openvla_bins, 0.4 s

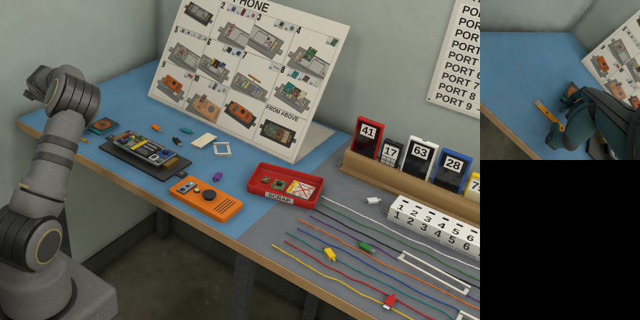R -439 -67 1460, -13 86 50, 58 -35 74, 13, tips 14 22 90, 14 57 91, 6 37 62. Base. Camera 804, 7 -82 -56

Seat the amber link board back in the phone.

128 131 130 128 128 128 21 128 130 127 128 124 127 127 128 127 128 128 128
